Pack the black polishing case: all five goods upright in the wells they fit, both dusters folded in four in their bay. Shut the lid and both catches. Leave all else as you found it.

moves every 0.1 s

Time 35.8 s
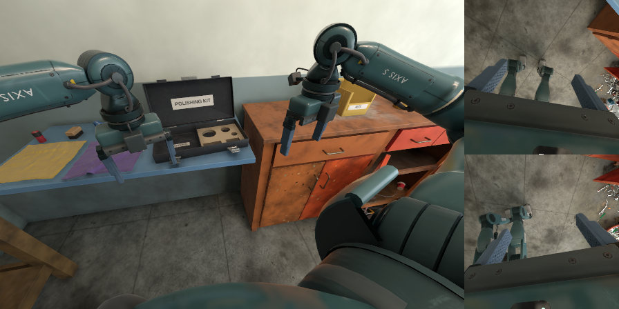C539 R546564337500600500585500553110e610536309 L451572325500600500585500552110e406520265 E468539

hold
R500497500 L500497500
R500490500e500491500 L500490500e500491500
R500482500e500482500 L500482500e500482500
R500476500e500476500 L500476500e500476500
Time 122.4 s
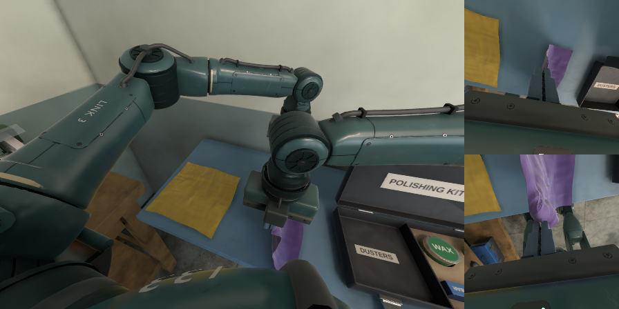C542 R523584291500600500594500467002e595526281 L541585343499600499594500466002e467524329 E520541

R529462490 L529462490
R527464491 L527464491
R524468492 L524468492e525485486
R518476494 L518476494
R512484496 L512485496
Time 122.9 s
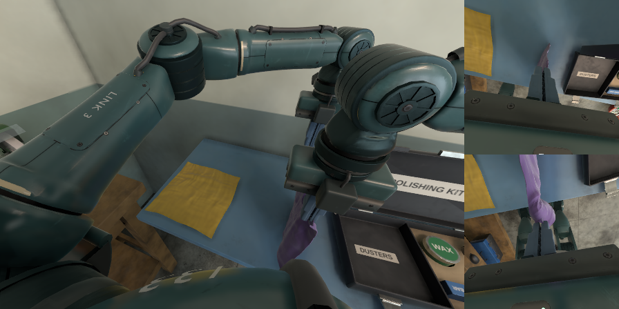C542 R535568287500600500595500467002e607519270 L554569339499600499594500466002e480517322 E520541

R506492498 L506494498
hold
L500500500
hold
hold
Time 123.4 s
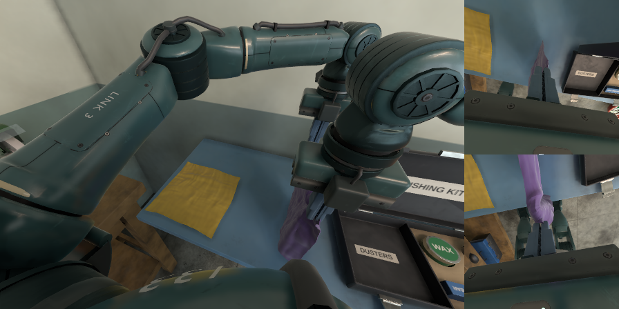C542 R536567286500600500595500467002e608518268 L555568338500600499594500466002e482516321 E520541

R496505502 L496504502
R489512504 L490511504
R481520507 L481520507
R475526509 L474527509
R471530510e475510522 L471530510
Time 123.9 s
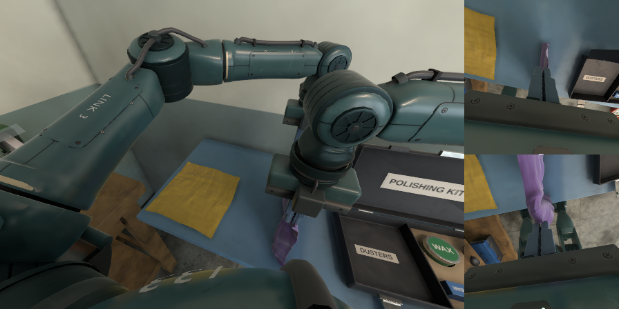C542 R527576289500600499594500467002e602521274 L546577342500600499594500466002e474519325 E520541

R470531510e473510521 L471531510
R470532510 L470531510
R471531511 L470531511501500500500e473510508
R471531511501501501500 L471531511e474509506
R471531510 L471531510e475510505
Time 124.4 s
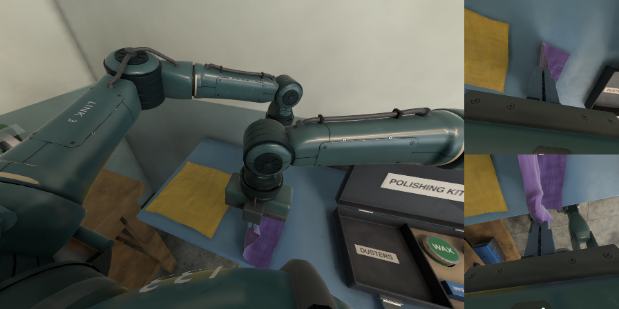C542 R512593295500600500594500466002e587528285 L530593347500600500594500466002e459525330 E520541

R470531510 L471531510
R470531510 L471531511
R471532510 L471532510
R473532510 L472532510500499500500
R487528505 L487528504
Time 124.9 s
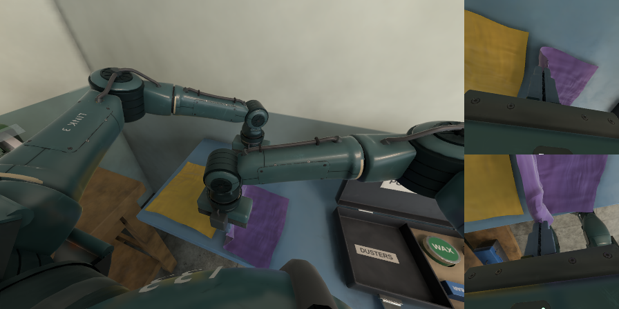C542 R497609300500600500594500466002e571538291 L515610353500600500594500467002e447533332 E520541

R510523496 L511522497
R529518490e525503495 L529517490
R536514488 L536514488
R531510489 L531511489e530506498
R523508491 L523508492e522504498
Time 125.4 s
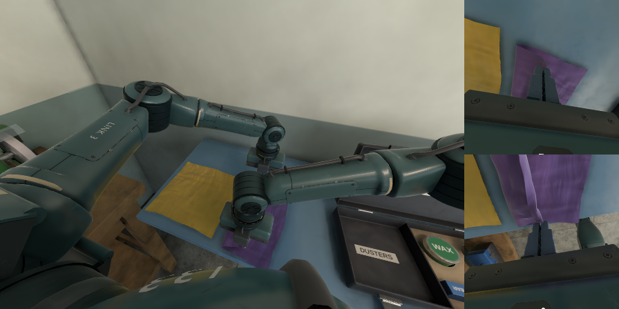C542 R510618295499600500594501466002e581541288 L529619348499600500594501467002e459539332 E520541

R515505495500500499500 L514505495e514502497
R506503498 L506502498
hold
L500499500500500499500
L500500500
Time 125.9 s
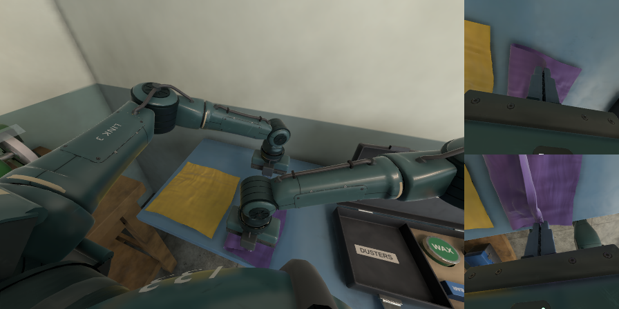C542 R513619295500600500594500466002e584541287 L532619347500600500594500467002e462539332 E520541

hold
hold
R503502498 L504503497
R507506495 L511506493
R512511491 L520510488
R516515488 L526513485
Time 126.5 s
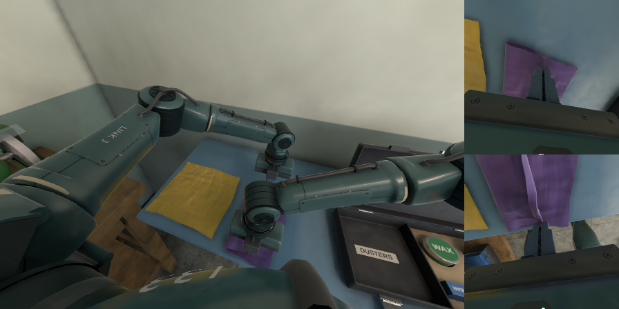C542 R516621293500600500594500466002e587543286 L536622344500600500594500467002e467541331 E520541

R517517488 L527515485
R515516491 L525516487
R511514494 L519515491
R508511496 L513514494
R505507497 L507509497
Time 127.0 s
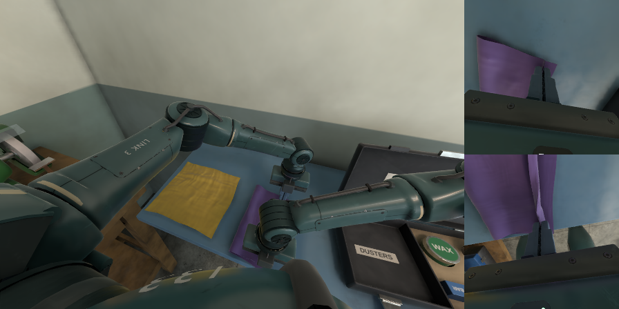C542 R523629288500600500594500466002e592547284 L548630338500600500594500467002e478548327 E520541

hold
hold
R500500500500500500540 L500500500500500500540
R500500500500500500540 L500500500500500500540
R500499500500500500539 L500500500500500500539
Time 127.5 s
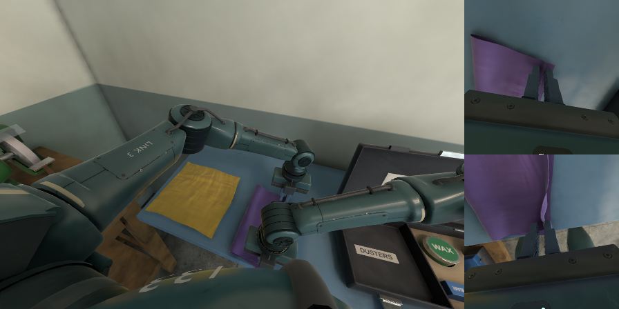C542 R523630288500600500594500466014e593547283 L548631338500600500594500467014e479549327 E520541

hold
hold
hold
hold
hold
L500499500
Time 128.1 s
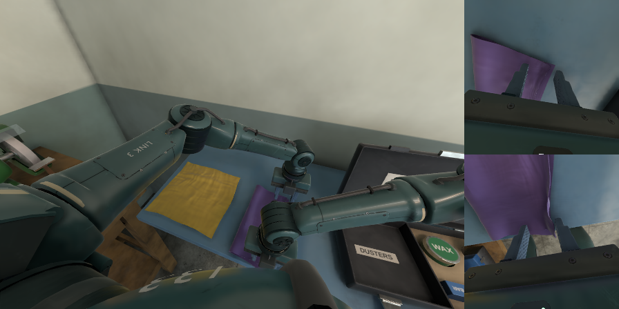C542 R523630288500600500594500466044e593547283 L548631338500600500594500467044e479549327 E520541

R500493501 L500493500
R499484501 L499484500e499486502
R500476502500497500500 L493475501501503500500e491480505
R502471502501493500500 L486470502501508500500e481478508
R506476503501488500500 L479476502501513499500
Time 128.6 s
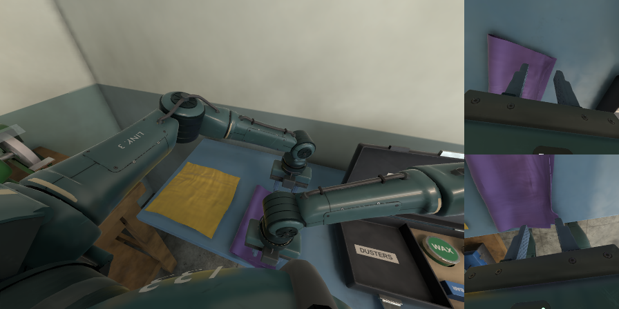C542 R523620289499600501596501471044e594541283 L545621338500600501593500462044e474541329 E520541

R510487504502484500500 L475487502501516498500
R512495505502482500500 L473495502501518499500
R513497505502481500500 L472497502502519499500
R513497505502481500500e509489493 L472497501502519499500
R512497505503481500500e511490492 L472497501502519498500
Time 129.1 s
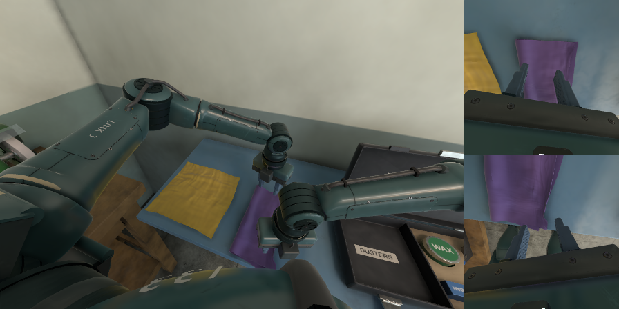C542 R529616291498600504600502503044e600536279 L531617339504600504575499434044e458537332 E520541

R512497506503481499500 L474497500501519498500
R511498506502481500500 L476497499501518499500
R509498508502481500500 L480497498501518499500e476493499
R508499508502481500500 L482498496501519498500
R507499509502481501500 L485499493501519498500
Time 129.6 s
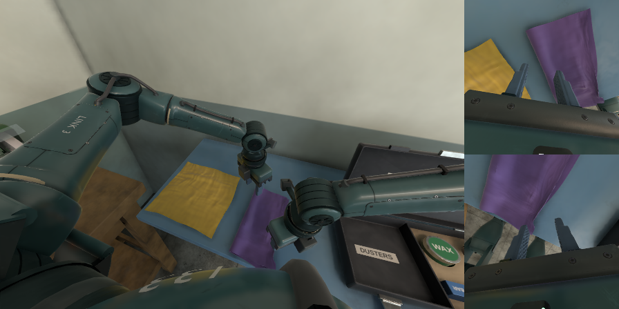C542 R535615295496600508593501538044e605533275 L519615338509600504548499412044e443535332 E520541

R506499510502481501500 L487499492501519498500
R505500512502482501500 L490499490501518498500
R504500513502481501500 L493500489501518498500
R502500513502481501500 L495501487500519498500
R501500514502481502500e502499498 L497501485500519497500
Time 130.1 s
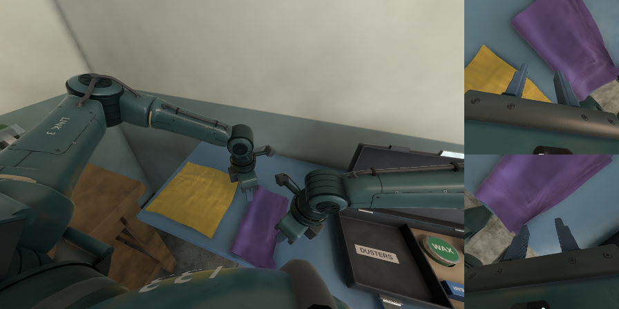C542 R537615301490599510574501567044e608533272 L514615333514599501515499401044e435535331 E520541

R500501515502481502500e501499499 L499501484500519497500
R500501516502481502500 L500501484500518498500e498498499
R500501515502481502500 L500501484500518498500
R500500515502481502500 L500500484500519498500
R499500514501483501500 L500500485500517498500
